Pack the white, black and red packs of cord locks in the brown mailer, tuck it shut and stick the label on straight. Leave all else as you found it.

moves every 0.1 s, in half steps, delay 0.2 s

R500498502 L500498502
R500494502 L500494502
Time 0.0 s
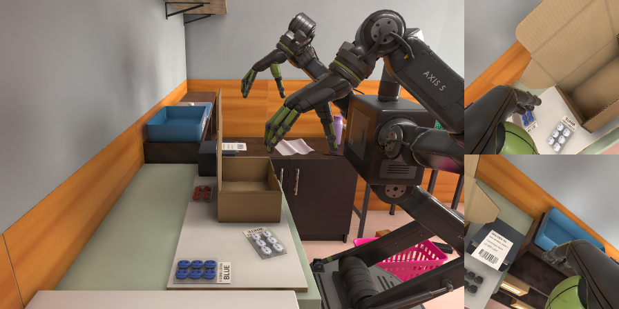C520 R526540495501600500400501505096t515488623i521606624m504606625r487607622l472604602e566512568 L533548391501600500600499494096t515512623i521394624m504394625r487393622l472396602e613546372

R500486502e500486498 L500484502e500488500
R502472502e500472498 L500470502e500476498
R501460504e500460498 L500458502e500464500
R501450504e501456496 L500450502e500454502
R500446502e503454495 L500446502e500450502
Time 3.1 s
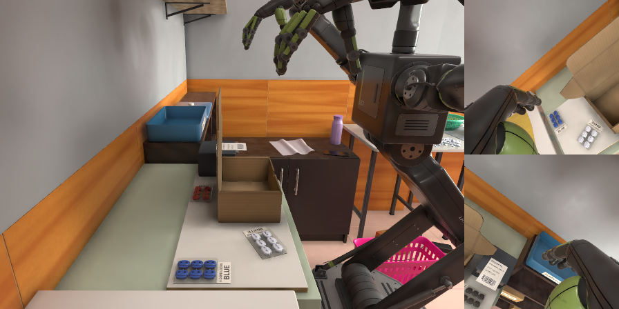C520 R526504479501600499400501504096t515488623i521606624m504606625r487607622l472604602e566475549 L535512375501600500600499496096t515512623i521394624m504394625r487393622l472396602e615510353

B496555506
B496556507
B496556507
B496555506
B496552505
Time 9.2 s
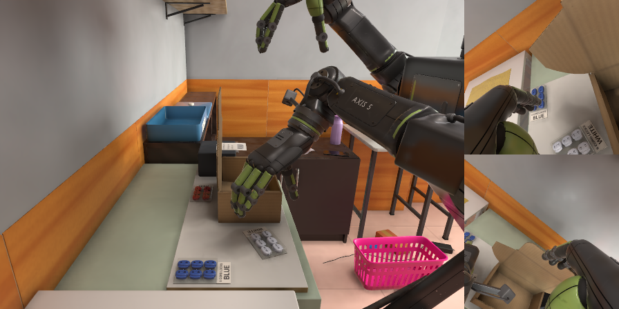C520 R530504410501600500400501499096t515488623i521606624m504606625r487607622l472604602e566475484 L517570380500600501594500534096t515512623i521394624m504394625r487393622l472396602e566531317

R495560556498530502500t500506501i500497500m500497500r500497500 L503520504498500500500t500487501i500513500m500512500r500511500
R497564564498534502500i500499500r500497500l500498501 L502520502t500498500i500501500m500501500r500506500l500504502
R497562568498536502500t500508501i500494501m500496500 L502520502t500492501i500503501m500502500r500506500l501505503
R500562569498536500500t500502500i500502499m500496500e504504540 L502520500t500499500i500501500
R502560571498536500500i500505498m500495500e512496540 L502518500t500494500i500505500m500503500
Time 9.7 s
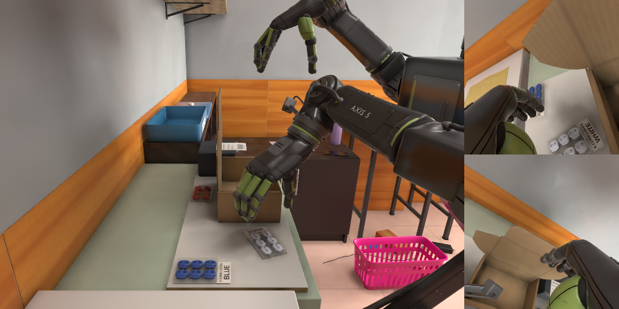C520 R529518422499600499403499524087t515496625i521596627m504601625r488598622l472597606e565479494 L517575381500600500594500534078t515499625i521407626m504406625r488408622l472406607e567534317

R502558571498536502500i500506498m500497500e510502539 L502520502t500490500i500507500m500503500
R502556571498536502500i500505498 L502522502t500499500i500502500m500504500
R502554571498534500500 L502518502t500499500i500501500m500502500
R502554569498532500500 L502510502498498500500t500505500i500498500m500501500
R501554567500534502500t500503500i500507498m500499500e506510527
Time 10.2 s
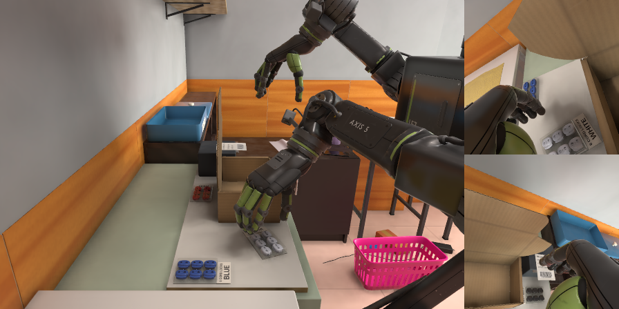C520 R529532439496600497414498552083t515498625i521595627m504596625r488597622l472597606e567480503 L517581381500600500594500534063t515490625i521414626m504410625r488411622l473411609e567536316

R501556563500534502500t500509501i500504499m500497500e510500518
R500556559498536502500t500499500i500504498m500500499e504506518
R497556558498536502500i501502499m500501500 Lt500500499
R497558554498536502500
R495560546498536500500i500503498
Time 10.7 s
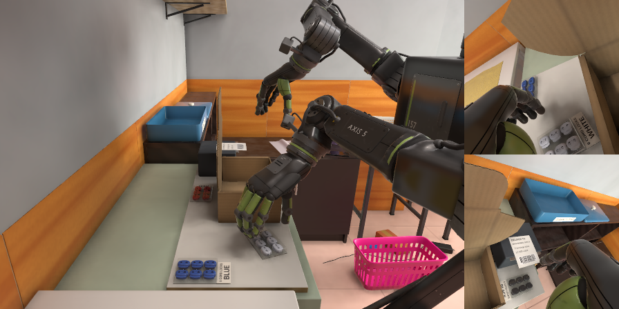C520 R528548456494600497435498576078t515503625i520597627m504594625r488597622l472597606e568484510 L517582381500600499594500535068t515495625i521412626m504411625r488411622l473411609e567537317

R492560540500536502500i500504498
R490560533500536502500t500499500i500507498
R491560524498536502500t500505501i500506499m500498500
R488560521498536502500t500511501i500502499m500497500
R487560517498534502500t500515501i500498501m500496500
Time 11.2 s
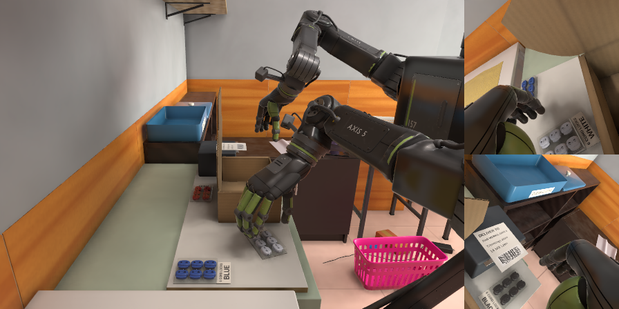C520 R526565468492600498464499593083t515498625i521596627m504596625r488597622l472597606e563492513 L517582381500600499594500535068t515494624i521412626m504411625r488411622l473411609e567537317

R487558515498534502500t500495499i500500499m500502500
R489552515498530502500i500499499m500503500
R496532509498518502500
Ri500499499e497502495
Ri500499500
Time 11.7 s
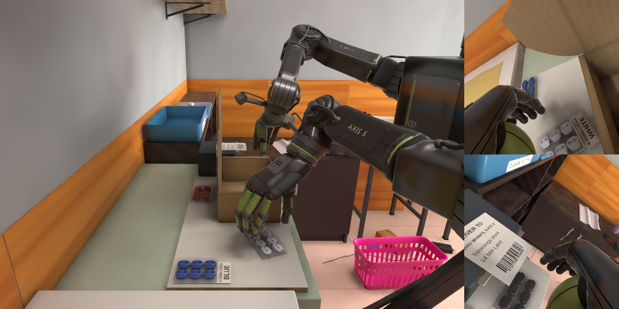C520 R522581473490599500496500600080t515501625i521597626m504595625r488597622l472597606e557502510 L517582381500600499594500535068t515494624i521412626m504411625r488411622l473411609e567537317

R502496502500500500500
R500502502 L502502500
R500522500500504500500 L502522500502496500500
R500544500500506498500t500504500i500496500m500495500r500495500l500496502 L502544502502494500500t500494500i500503499m500505500r500505500l499503500
R500548500 L502548502l499503500
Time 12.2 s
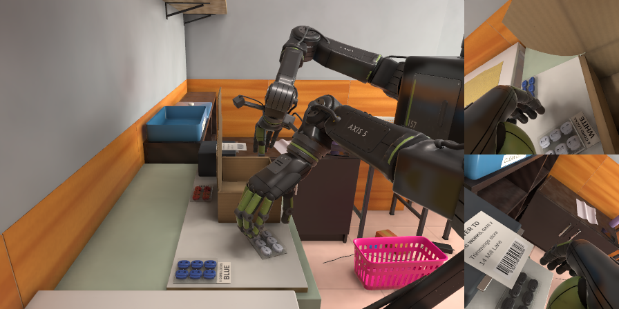C520 R521583473489599500499500600083t515498625i521596626m504596625r488597622l472597606e556504509 L517583381500600499594500535068t515495624i521412626m504411625r488411622l473411609e567538317

R502540500t500504500i500496500m500495500r500495500l500496502 L502540502500498502500t500494500i500504500m500505500r500505500l500502500
R504522499t500504500i500496500m500495500r500495500l501496501 L502524502t500495500i500506500m500505500r500505500l500498499
R504512501t500504500i500496500m500495500r500495500l501496501 Lt500495500m500505500r500505500l499497498
Rt500505500i500496500r500495500l500495501 L502508500500500498500i500505500m500505500r500505500l499497498
Ri500496500r500495500l499498500 Li500505500m500505500r500505500l499492498
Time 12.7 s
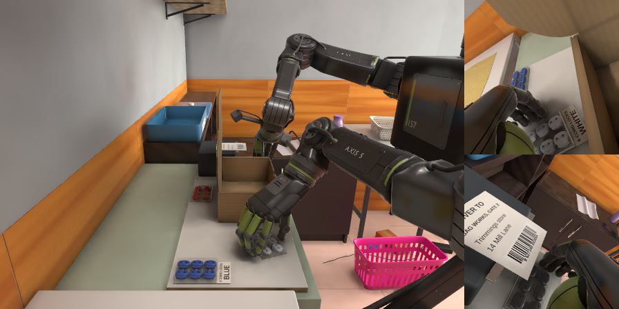C520 R521592473490599500501500600074t516502624i521589626m505591625r488589622l473589609e554508508 L517592381499600501592501538056t515489624i521419625m504416625r488418622l474417611e567542317

Rt499506500i500496500m499495501r500495500l499501499 Lt500495500i500505500m500505500r500505500
Ri500501500r500495500l499503498 Li500505500m500505500r500505500
Rt500502501r500495500l499504498 Lt500499500i500505500r500501500
R504508499500500500500t500505501i500499500m500499501r500501500l499503498 L504506501i500499500m500501500
R504494499t500511501i500495500m500497500l499503498 L504496501t500492500i500502500m500501500r500501500
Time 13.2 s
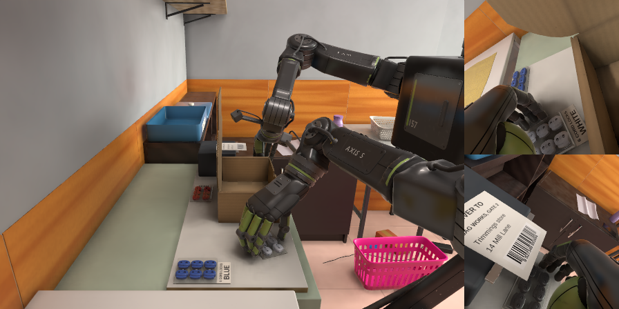C520 R521592473490599500501500600072t515502624i521587625m504591625r488581622l473582611e554508507 L517592381499600501592501538052t515489624i521425625m504418625r488425622l473410609e567542317

R504476499t500516500i500492500m500496500l499503498 L504480501500502498500t501486499i500504499m500502499
R510448500t500515500i500491500m500496500l499503498 L505454495500508500500t501484498i500508498m500504499r500502499e507472484
R524428497500498500500t501514499i500490500m500497500l499503498 L505436487500514502500r500503499
R539416492500494500500m500496500r500499500l499502498 L508446480500522500500t500486498i500510498m500503500
R545416483500490500500 L505464476500528500500i500511499
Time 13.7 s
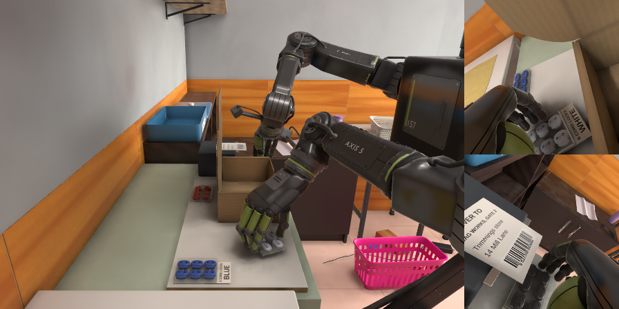C520 R522587473490600500501500600066t514507625i521587625m504588625r488583622l473582611e555505508 L517588380500600500593500536048t516486624i521424625m504421625r487424622l473410609e568539316

R525430452500484500500e509456476 L503472475500530500500
R499452425500478500500e491468445 L503474475500532500500
R482476420500476500500 L502472471500534500500
R473492428500478500500 L504470469502534500500
R466500423500476500500 L505472473502534500500
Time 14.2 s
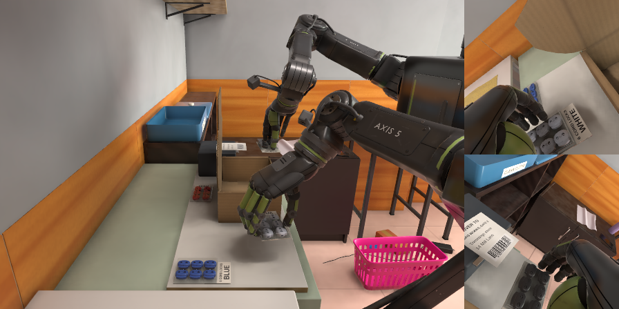C520 R528567461490599499487500599066t515507624i521587625m504588625r488582622l472584609e557494502 L518577373500600500600500508047t516486624i521425626m504423625r487424622l472410609e579533305

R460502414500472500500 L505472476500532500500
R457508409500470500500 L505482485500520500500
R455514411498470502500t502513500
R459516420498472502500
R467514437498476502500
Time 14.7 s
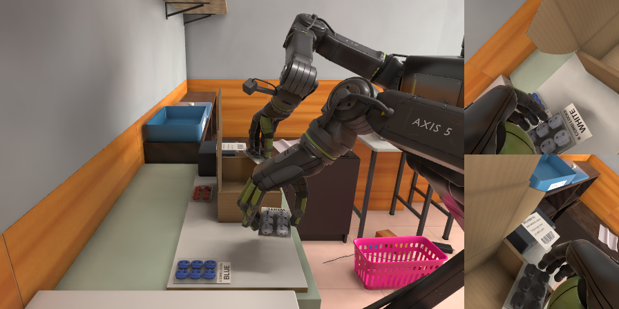C520 R518568440491600497466500594066t515507624i521587625m504588625r488582622l472584609e553496487 L519572367500600501599500483047t516486624i521425626m504423625r487424622l472410609e587531300

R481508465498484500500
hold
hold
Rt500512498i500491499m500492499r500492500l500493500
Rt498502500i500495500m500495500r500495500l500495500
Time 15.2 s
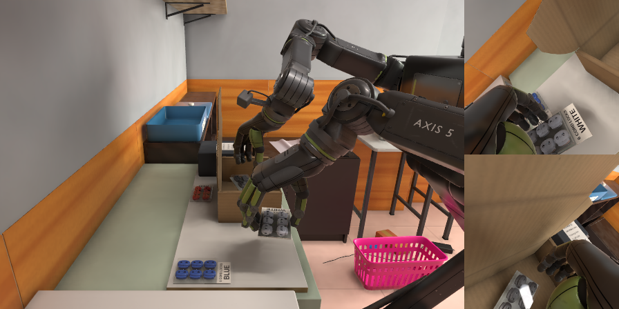C520 R511572426492600495450500586051t516516625i521579626m504585625r488582622l472584609e551500476 L519572367500600501599500483047t516486624i521425626m504423625r487424622l472410609e587531300

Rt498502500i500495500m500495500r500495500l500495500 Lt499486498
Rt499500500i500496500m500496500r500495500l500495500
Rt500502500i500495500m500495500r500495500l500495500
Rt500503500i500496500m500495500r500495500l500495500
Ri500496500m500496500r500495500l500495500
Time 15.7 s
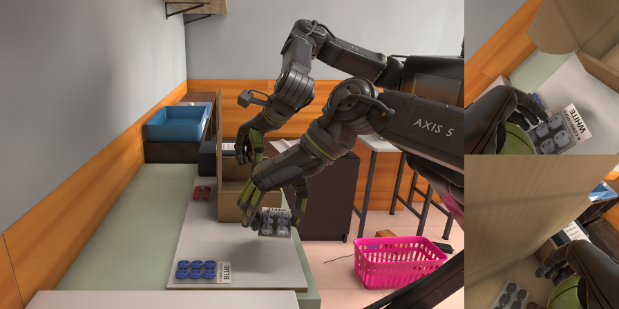C520 R511572426492600495450500586035t515524624i521570625m504577625r488574622l472575609e551500476 L519572367500600501599500483047t515486624i521425626m504423625r487424622l472410609e588531300

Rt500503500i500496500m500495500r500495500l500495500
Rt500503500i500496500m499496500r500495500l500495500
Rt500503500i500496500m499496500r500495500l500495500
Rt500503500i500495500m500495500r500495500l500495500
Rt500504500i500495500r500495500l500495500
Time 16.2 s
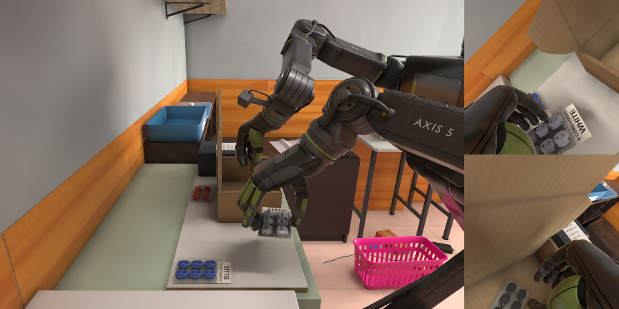C520 R511572426492600495450500586024t515528624i521563625m504570625r488566622l472568609e551500476 L519572367500600501599500483047t515486624i521425626m504423625r487424622l472410609e588531300

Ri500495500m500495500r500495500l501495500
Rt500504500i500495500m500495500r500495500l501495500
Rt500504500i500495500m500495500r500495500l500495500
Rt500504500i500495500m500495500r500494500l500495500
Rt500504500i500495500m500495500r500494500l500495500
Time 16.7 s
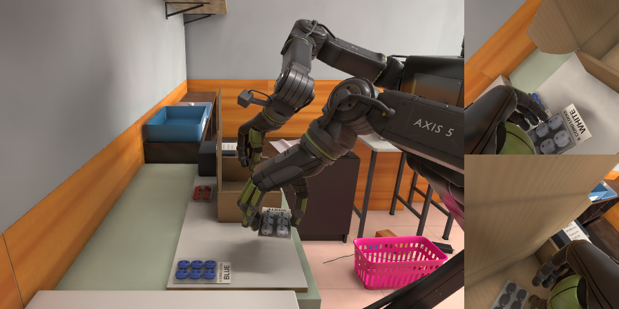C520 R511572426492600495450500586013t515532624i521556625m504563625r488559622l473560609e551500476 L519572367500600501599500483047t515486624i521425626m504423625r487424622l472410609e588531300

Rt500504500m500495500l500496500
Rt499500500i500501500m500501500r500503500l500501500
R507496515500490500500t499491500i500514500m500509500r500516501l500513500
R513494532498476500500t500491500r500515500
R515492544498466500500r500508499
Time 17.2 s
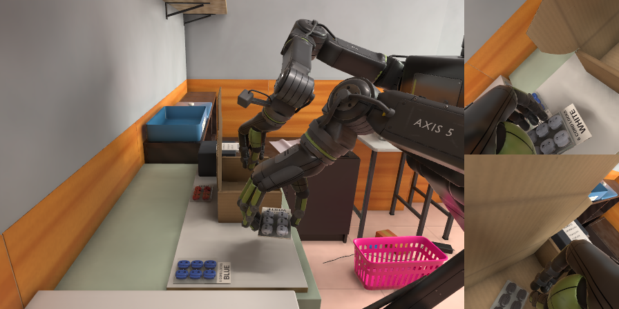C520 R511572426492600495450500586001t515537624i521551626m504556625r488552622l472554609e551500476 L519572367500600501599500483047t515486624i521425626m504423625r487424622l472410609e588531300

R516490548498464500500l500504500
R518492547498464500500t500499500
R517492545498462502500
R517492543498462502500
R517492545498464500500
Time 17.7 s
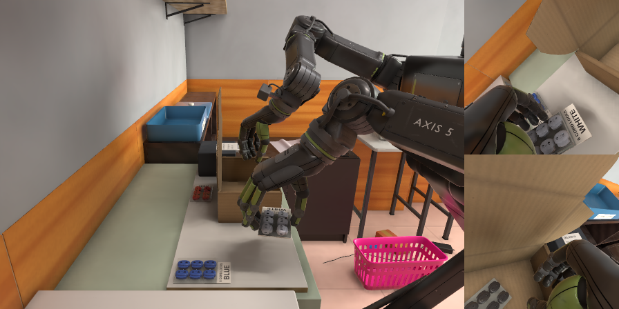C520 R515570438493599490425501566022t515528624i521565626m504566625r488565621l472568609e555496498 L519572367500600501599500483047t515486624i521425626m504423625r487424622l472410609e588531300

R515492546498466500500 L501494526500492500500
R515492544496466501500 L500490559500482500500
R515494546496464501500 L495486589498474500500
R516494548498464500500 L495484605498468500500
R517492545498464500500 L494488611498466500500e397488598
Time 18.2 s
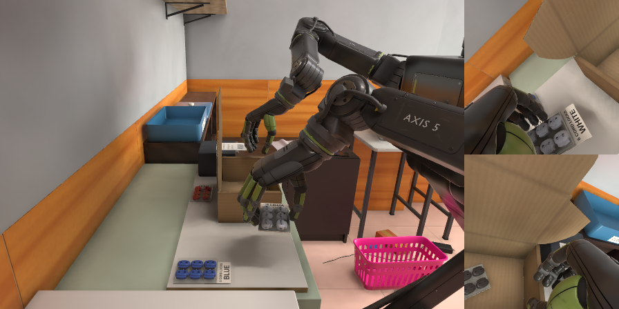C520 R519568449496599486407501537022t515528624i521565626m504566625r488565621l472568609e565497520 L519571375500600501600500492047t515486624i521425626m504423625r487424622l472410609e577531307

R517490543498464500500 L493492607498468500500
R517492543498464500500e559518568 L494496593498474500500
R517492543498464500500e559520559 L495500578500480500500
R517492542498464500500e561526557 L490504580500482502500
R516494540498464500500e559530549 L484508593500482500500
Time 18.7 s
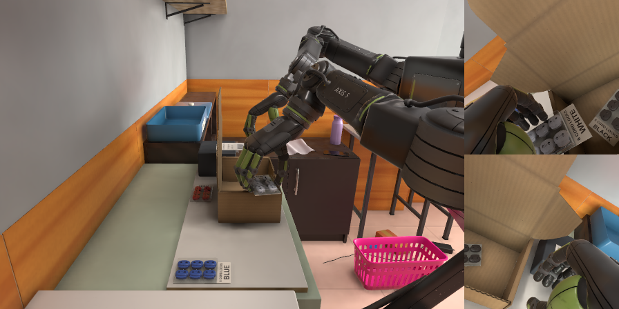C520 R522567460500599484400501507022t515528624i521565626m504566625r488565621l472568609e577501536 L517569400500600500598500518047t515486624i521425626m504423625r487424622l472410609e558529329

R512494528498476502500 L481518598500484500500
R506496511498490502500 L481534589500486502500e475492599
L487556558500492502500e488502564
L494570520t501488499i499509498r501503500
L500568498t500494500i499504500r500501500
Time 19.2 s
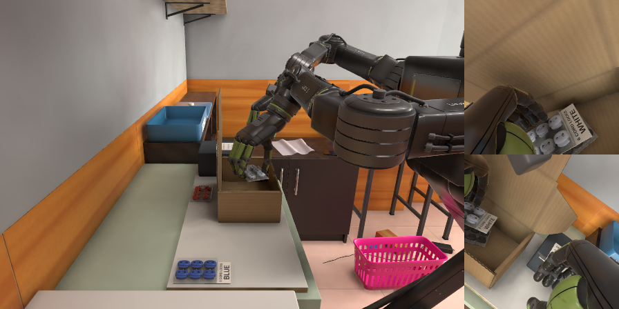C520 R525566469503598482402499483022t515528624i521565626m504566625r488565621l472568609e589507546 L512574424500600500594500533047t515486624i521425626m504423625r487424622l472410609e548529356

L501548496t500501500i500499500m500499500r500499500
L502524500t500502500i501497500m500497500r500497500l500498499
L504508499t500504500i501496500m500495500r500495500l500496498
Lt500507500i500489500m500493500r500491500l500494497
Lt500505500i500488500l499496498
